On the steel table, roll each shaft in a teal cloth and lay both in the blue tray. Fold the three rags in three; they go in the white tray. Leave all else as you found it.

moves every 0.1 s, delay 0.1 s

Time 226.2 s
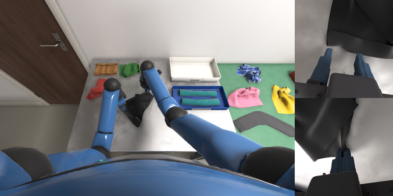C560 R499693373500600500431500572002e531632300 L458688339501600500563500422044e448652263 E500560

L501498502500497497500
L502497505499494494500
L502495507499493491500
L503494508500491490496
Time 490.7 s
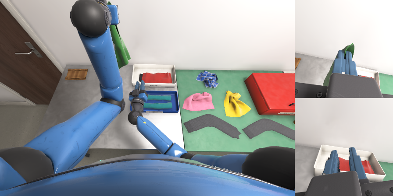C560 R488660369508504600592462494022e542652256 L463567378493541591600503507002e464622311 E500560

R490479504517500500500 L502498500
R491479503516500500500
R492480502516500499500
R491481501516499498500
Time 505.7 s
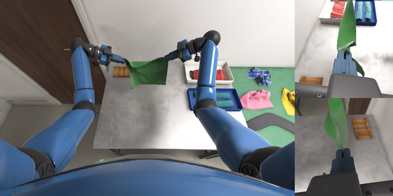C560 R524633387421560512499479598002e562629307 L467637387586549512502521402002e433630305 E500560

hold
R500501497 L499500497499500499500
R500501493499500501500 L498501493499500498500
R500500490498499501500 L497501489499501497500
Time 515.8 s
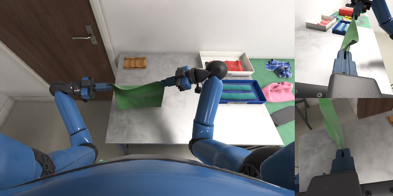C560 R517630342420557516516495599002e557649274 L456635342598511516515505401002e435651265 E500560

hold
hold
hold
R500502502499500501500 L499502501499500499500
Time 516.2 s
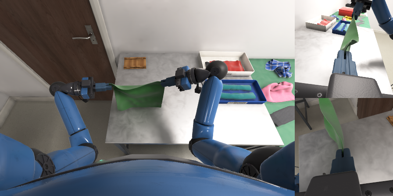C560 R517630342420557516516495599002e557649274 L456635342598511516515505401002e435651265 E500560

R500504504498500501500 L498504503498500499500
R500505506497501501500 L498505505497499499500
R500506507496501500500 L499507507496499499500
R501509511495500501500 L499509510495500499500
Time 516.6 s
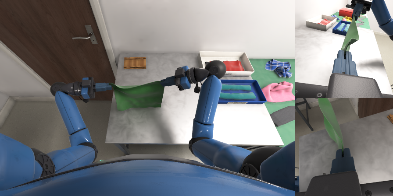C560 R516631344419557514516499599002e557649275 L455637343598510516516501401002e434650266 E500560

R501511515495500501500 L499510513494500500500
R501512518494500501500 L500512517494500500500
R502513520493500501500 L501514519493500499500
R502513520493500501500 L500514519493500499500
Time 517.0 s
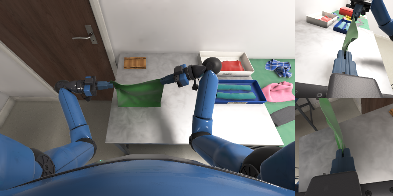C560 R517636350418557509516506599002e558647279 L455641349598510515515494401002e433649270 E500560

R500513519493501501500 L499513518493499499500
R499513518493501501500 L500512517493499499500
R500512518494500501500 L500512517493500500500
R501512519494500501500 L499512517493500500500
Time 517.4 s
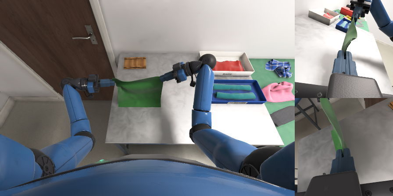C560 R517642359417556503516518597002e558644286 L455647357599509514515483403002e431647277 E500560

R500513519493500500500 L499512518493500499500
R500512520494501500500 L500512519494500499500
R500512520494501501500 L500512519494499500500
R500512521494500501500 L500513520494499500500
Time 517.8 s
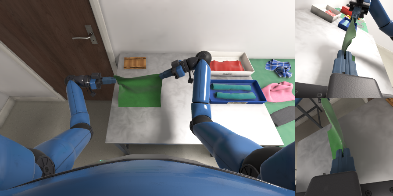C560 R517648368417555498515527595002e559640293 L454653365599509512514473405002e428642285 E500560

R500512522495500501500 L500513521494500499500
R500511520495500501500 L500511519495500499500
R500509515496501500500 L500508515496500500500
R500504508 L500504508
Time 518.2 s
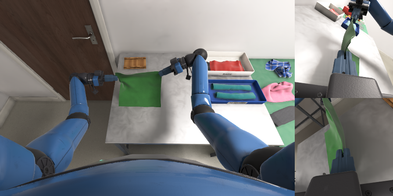C561 R517654378415553492514537592002e559633302 L454659375599509512514464408002e426636295 E500560

hold
R500499499500500500500
hold
hold
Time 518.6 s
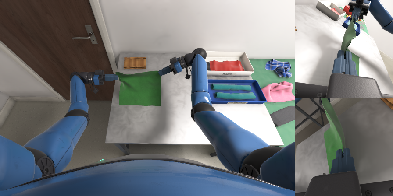C560 R517654379416553493515537592002e559632305 L454659376599509512514463408002e425634297 E500560

hold
hold
hold
hold
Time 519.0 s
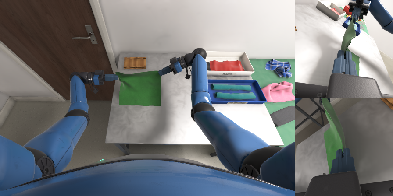C561 R517654379416553492515537592002e559632304 L454659376599509512514463408002e425634297 E500560

R501495493505499499500 L500494497505500501500
R502491487511499498500 L501490495511500502500
R502493483512500498500 L501492492512500502500
R501496482511500499500 L500496488511500502500
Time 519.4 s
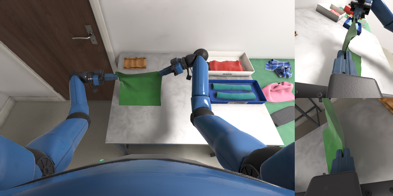C561 R517652376417556498515527595002e559635300 L455657375599510513515473405002e426636295 E500560

R500500481510499499500 L500500485510500501500
R500502481509499498500 L501502483510500501500
R500503482509500499500 L501503483509500501500
R500504483508500499500 L500504483508500501500
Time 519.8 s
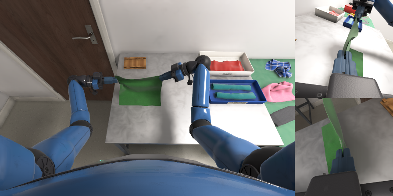C560 R517652367418557506515511598002e558642289 L455657368598511515516489402002e428641287 E500560

R500507484507500499500 L500507484507500501500
R500510484507500499500 L500510485507500501500
R500512485506500499500 L500513486506500501500
R500514486505500499500 L500514486505500501500
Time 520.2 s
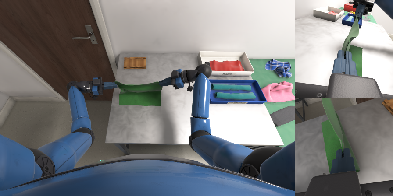C560 R517656360419557513516500599002e557647279 L455661361598511516516500401002e430645280 E500560

R501515486504500500500 L500514486504501500500
R501515485503500500500 L501515486503501500500
R500514486503500499500 L501514487502500501500
R500512489 L500512489502500501500
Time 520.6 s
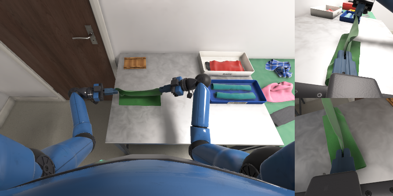C560 R518663354419557516516494599002e557650269 L455668355598510516516505401002e431647275 E500560

R500507494 L500507494
R500502498
L500500500
hold
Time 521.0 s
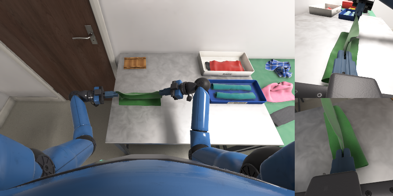C560 R518665352420557517516493599002e556652265 L455670353598511516516506401002e432648273 E500560

hold
hold
hold
R500499495501500500500 L500498496501499501500
R500498491502500500500 L500496491502499503500
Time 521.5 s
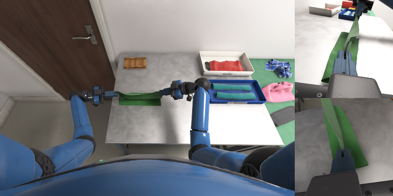C560 R518665352420557516516493599002e556652265 L455670353598511516515506401002e432648273 E500560

R500497488503500500500 L499496488502500504500
R499497486503499500500 L499496487502500504500
R499499486503499500500 L500498487502500504500
R500501486503500500500 L500501487502500505500
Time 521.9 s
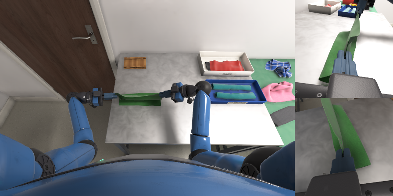C560 R518664347420557518515490598002e555653260 L455669348597516518516510402002e434650267 E500560

R500503487502500500500 L500502488502499504500
R500505489501500500500 L501504489501500503500
R500508493500500500500 L501507492
R501510496498500500500 L500509495497500500500
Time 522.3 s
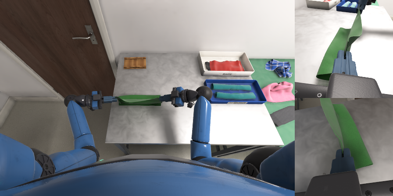C560 R518665342420556520515487598002e555653253 L455669343596521519516513402002e437652262 E500560

R500512498494500501500 L500511497494500499500
R500512500491500501500 L500512499491500499500
R500511503489500501500 L500511501489500499500
R500509505488500502500 L500509502488500499500
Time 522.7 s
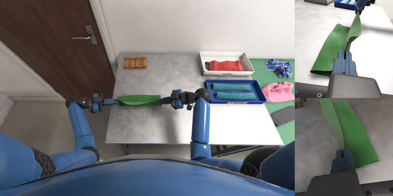C560 R518671340419557515515495599002e555653253 L455674341596522516516505401002e437652262 E500560

R500506503492500501500 L500505502492500499500
hold
hold
hold
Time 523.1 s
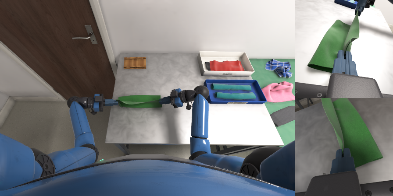C561 R518674341418557509515507599002e555653258 L455677342596522514516493402002e436651264 E500560

hold
hold
R500491501506500499500 L500492502507500501500
R500481502512500498500 L499485504513500502500
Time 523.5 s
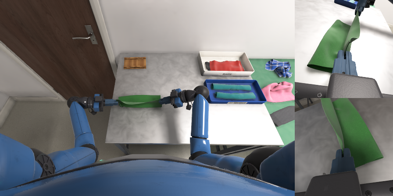C560 R518674341418557509515507599002e555653258 L455677342596522514516493402002e436651264 E500560

R500479502509500499500 L499482505509500501500
R500480504 L500483506
R501482509498500501500 L500484510498500499500
R500483514495500501500 L500485513495500499500
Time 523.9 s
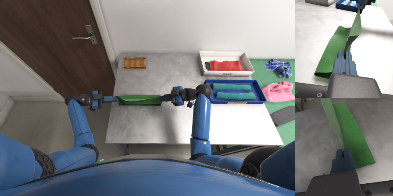C560 R518666342419557516515495599002e555653257 L455671344596522517516506401002e436651264 E500560

R500485517493500501500 L500486515493500499500
R500486518493500501500 L500487515493500499500
R500487518493500501500 L500488516493500499500
R500488519494500501500 L499489517494500499500
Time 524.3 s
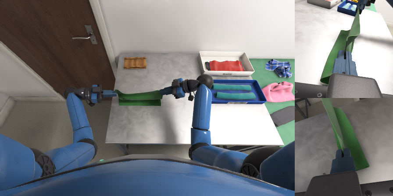C561 R518658349418557510516504599002e557651268 L455664350596522514516496401002e433649270 E500560

R500488521494500501500 L499491519494500499500
R500489523494500501500 L500492521494500499500
R500492520495500501500 L500494520495500500500
R500494514497500500500 L500496515497499500500
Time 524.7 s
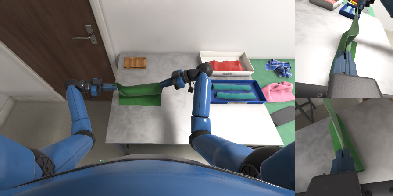C560 R518654358418557505515513598002e558646281 L455660358597522512515487402002e431646279 E500560

R500498503501500500500 L500500503500499500500
R500503492504501499500 L500504492504500501500
R500507483508501499500 L500508484508500501500
R500511479510500499500 L500512480510500501500
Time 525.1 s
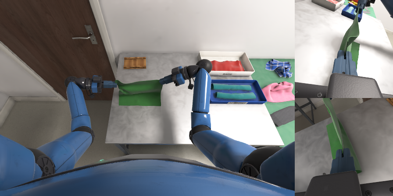C561 R517652361418557504515515598002e558645282 L455659362597522512516485402002e430645280 E500560

R500513480509500499500 L500513482509500501500
R500513484507500499500 L500514485508500501500
R500514486506499499500 L500515487507501501500
R500515486506500499500 L500516487506501501500
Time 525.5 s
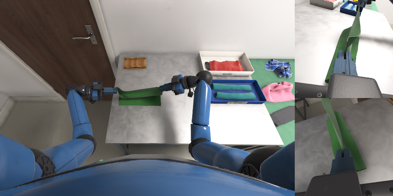C560 R517658353419557513516500599002e557650270 L455665354596522516516501401002e433648273 E500560

R500516485504500499500 L500515486504500501500
R501515484502500499500 L501515485
R501514484 L500515485
R500513486501500500500 L500514486
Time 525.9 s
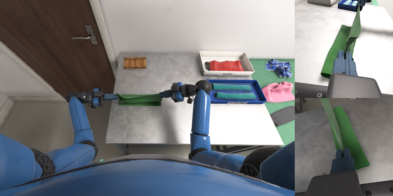C560 R518665346420557516516494599002e556652260 L455672347596522517516507401002e435650267 E500560

R500508492 L500508492
R500503498
L500500500
hold
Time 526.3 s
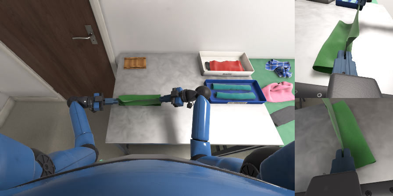C560 R518669343420557517516493599002e555653256 L455676344596522517516507401002e436651264 E500560

L500499500501500500500
R500499499
hold
hold
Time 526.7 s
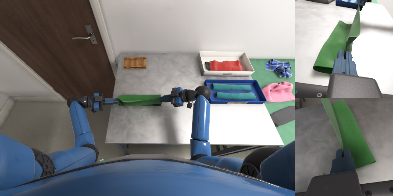C560 R518669342420557517516493599002e555653255 L455676344596522517516507401002e436651264 E500560

R500506497496500500500 L501501498497500500500
R500511495493500499500 L501502496493500499500
R500510497492500500500 L500502497490500499500
R500507500491500501500 L500501499488501499500
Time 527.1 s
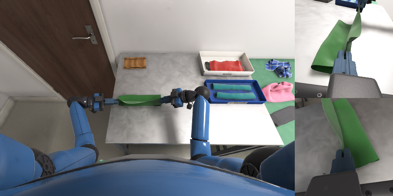C560 R518671341420558514516498599002e555653256 L455677343596522516516502401002e436651264 E500560

R500505502491500501500 L500501501487501498500
R500505503490500501500 L500502502486501498500
R500504504490499501500 L500502503485501498500
R500503505490499501500 L500501503486501498500
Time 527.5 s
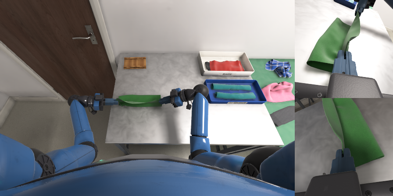C560 R518674342419558505516513598002e556652260 L455677343597522510514482403002e434650267 E500560

R500502507489499500500 L500501503486501498500
R500502507488498500500 L500501504486501498500
R500502508488498500500 L500501505486501499500
R500503508488498500500 L500501506486501499500
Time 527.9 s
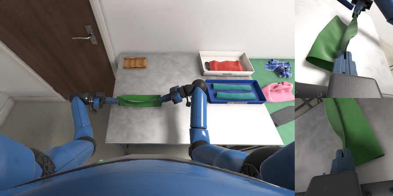C560 R518675345418557494513529595002e557650270 L455678345598520504512461409002e432648273 E500560

R500503507488498500500 L500502505486500498500
R500503507489498499500 L499502505486500498500
R500503507489499499500 L499502505486500499500
R500504507488499499500 L500502505486500499500
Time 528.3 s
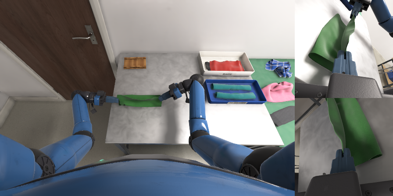C561 R518677348419555482511544589002e557647280 L455679347598518499510444418002e430646278 E500560

R500505507488499499500 L500503506486500498500
R500505508488499499500 L500503506486500498500
R500506508488498500500 L500504506486500499500
R500507508488498500500 L500504505485500499500
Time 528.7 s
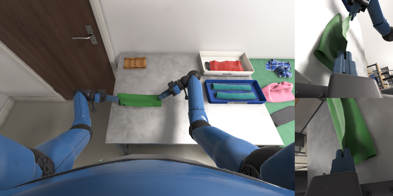C560 R517679352420552469510561578002e558642290 L455680350599515495508425434002e428642285 E500560

R500507508489499499500 L500504505486500499500
R500506507492499499500 L500504504488500499500
R500503504495499499500 L500502502493500499500
hold
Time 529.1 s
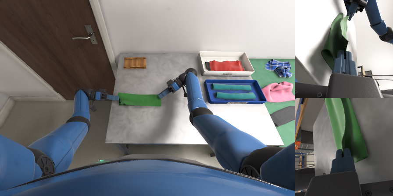C560 R517682355421546460508573568002e558634302 L455682352599512493506414449002e425638292 E500560

R501500499500500500500
hold
hold
hold
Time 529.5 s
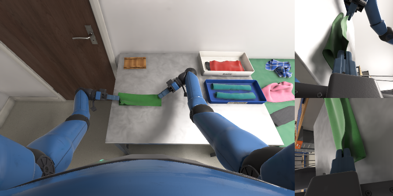C560 R517683355421546458508574566002e558633303 L455682352599511492506412453002e425637293 E500560

R500499499500500500514 L500499500500499500514
R500498498500500500516 L500499499500499500516
R500497498 L500498498500498500500
R500496498500500500520 L500497499
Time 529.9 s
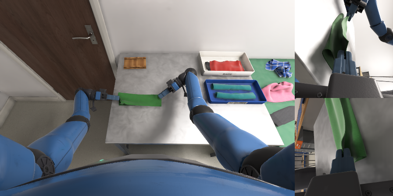C561 R517682355421546458508574566002e558633302 L455682352599511493506412453005e425638291 E500560

R502496499501501500500 L498497499500498500500
R505495502501502499500 L495497499500497500500
R508494503501504498500 L492498499500496500500
R509493504502505498500 L490497500500496500500
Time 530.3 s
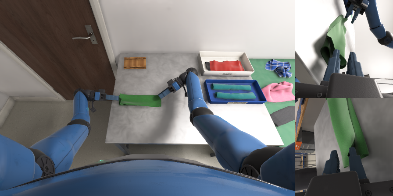C560 R519681355421547460510574567022e559635301 L454681351599511497508412453018e426640288 E500560

R509493503502504499500 L491498500500496500500
R508494502501503499500 L493498500500497500500
L495499500
R501499501 L498499500
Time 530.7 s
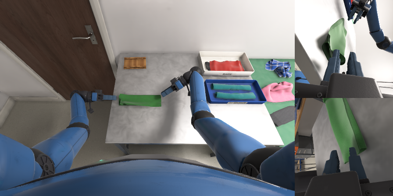C560 R522678356420550466516572568022e560637298 L450680352599511502511412454018e425642285 E500560

hold
hold
hold
R500495499e500496499 L500495499e500496500
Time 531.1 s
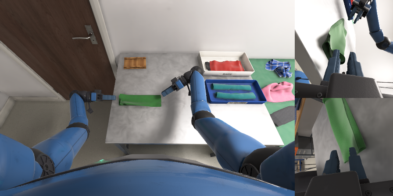C561 R523678357420550466516572568022e560637298 L449680352599511503511412454018e425641285 E500560

R500487500e500488499 L500487500e500488500
R500480500e500482499 L500479500e500482499
R500475499e500481499 L500475499e501481498
R500475499e500481498 L501475499e501481498
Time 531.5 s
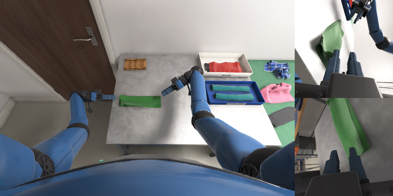C561 R523677357420550466516572568022e560637297 L449679352599511503511412454018e425642285 E500560

R500479500e500480499 L501479500e500480500
R500480500e500480500 L500481500e500480501
R500482500e500481500 L500482500e499480501
R500488500e500480500 L500487500e498478503
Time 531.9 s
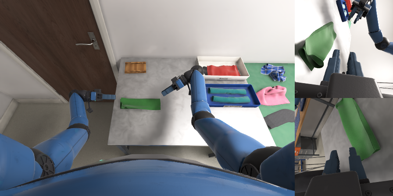C560 R523676357420550466516572568022e560636298 L450678352599511503511412454018e425641284 E500560

R500495500
hold
hold
hold
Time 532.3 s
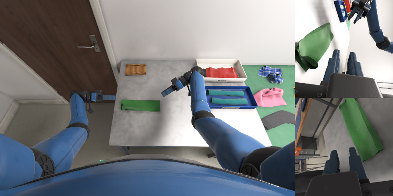C560 R523678357420550466516572568022e560637298 L450680352599511503511412454018e425641285 E500560

hold
R499500500500503496500 L501500499500498504500
R499502501500506492500 L503501499500497509500
R499503501500507490500 L504502498499496512500
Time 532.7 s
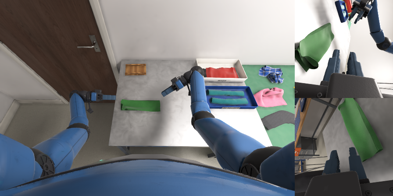C561 R523678357420550467517572568022e560638297 L450680352599512503512412454018e426642283 E500560

R498503501500509489506 L505502498499495514500
R498504501499510488500 L505502499499494515500
R498505502499511487500 L505502499499493516496
R497505503499511487500 L505503499498494516500
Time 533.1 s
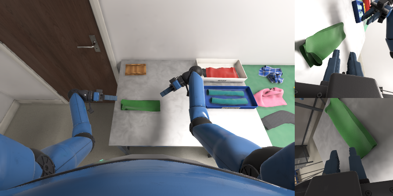C560 R522679357427564478540567563022e558641291 L452681351593534511535417457018e431647274 E500560

R497504502499510488504 L505503498497495515500
R497504501499509489500 L505503498496495514506
R497505499499509489500 L506503498495495513500
R496505498499509489500 L506502498494496513500
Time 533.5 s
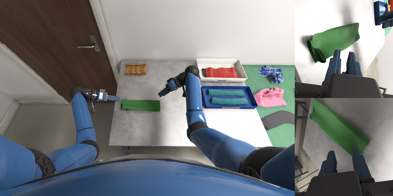C560 R521682358438577487561558554032e555644286 L454683351581556516558426465014e437650267 E500560

R495504497500509490506 L506503498494496513500
R494505496500509490500 L507503498494495513500
R494505496499509489500 L508503498494495512496
R493505495499509489500 L508503497494495512500
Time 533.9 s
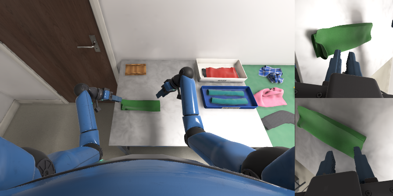C560 R518684357450586495577547544038e552646281 L457684350567573515574437476014e440651265 E500560

R493506495499509490504 L507503497494495513500
R494506495499509490500 L507503498494496514500
R494506496499509490500 L507503498495496514500
R493508497498509490500 L507504498495496514500
